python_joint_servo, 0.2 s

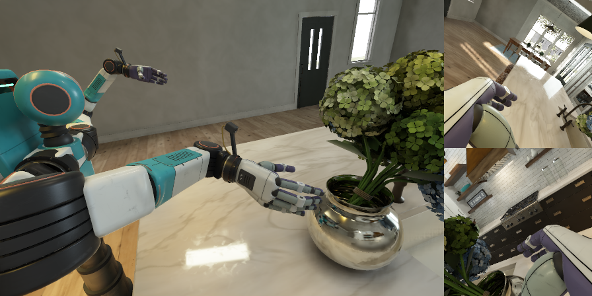R joints 130 57 -129 116 -153 91 6, 616 -381 245, 96 -11 -27, -11 -99 0, 87, tips 15 -4 122, 21 98 121, 4 99 123, -13 97 120, -28 97 101. L joints 85 110 -35 115 125 -58 75, 359 365 445, 42 -84 -34, -88 -48 8, 93, tips 15 10 122, 21 -103 119, 4 -105 123, -13 -106 119, -28 -102 98. Torso joints 372. Camera 366 -684 496, 24 88 -40, 95 -30 -9
right.servo_j([2.268, 1.002, -2.257, 2.023, -2.679, 1.595, 0.109])
right.gripper.move(0.087)
right.move_thumb(0.015, -0.004, 0.122)
right.move_index(0.021, 0.098, 0.121)
right.move_middle(0.004, 0.099, 0.123)
right.move_ring(-0.013, 0.097, 0.120)
right.move_little(-0.028, 0.097, 0.101)
left.servo_j([1.480, 1.919, -0.603, 2.015, 2.186, -1.014, 1.314])
left.gripper.move(0.093)
left.move_thumb(0.015, 0.010, 0.122)
left.move_index(0.021, -0.103, 0.119)
left.move_middle(0.004, -0.105, 0.123)
left.move_ring(-0.013, -0.106, 0.119)
left.move_little(-0.028, -0.102, 0.098)
torso.move(0.372)

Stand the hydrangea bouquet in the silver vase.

right.servo_j([2.269, 1.005, -2.257, 2.025, -2.679, 1.594, 0.106])
right.gripper.move(0.093)
right.move_thumb(0.015, -0.010, 0.122)
right.move_index(0.021, 0.103, 0.119)
right.move_middle(0.004, 0.105, 0.123)
right.move_ring(-0.013, 0.105, 0.119)
right.move_little(-0.028, 0.101, 0.098)
left.servo_j([1.481, 1.922, -0.603, 2.016, 2.187, -1.014, 1.315])
